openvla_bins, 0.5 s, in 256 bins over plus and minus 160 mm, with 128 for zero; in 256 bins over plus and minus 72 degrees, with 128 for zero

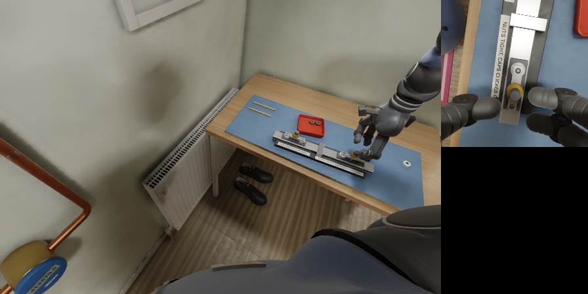R 469 4 633, -1 62 78, 37 -73 58, 28, tips 0 -26 159, 15 24 161, -15 24 160. Base. Camera 607, 1 -62 -78

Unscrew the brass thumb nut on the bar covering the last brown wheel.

127 147 151 129 127 126 47 128 128 128 128 128 128 128 128 128 128 128 128
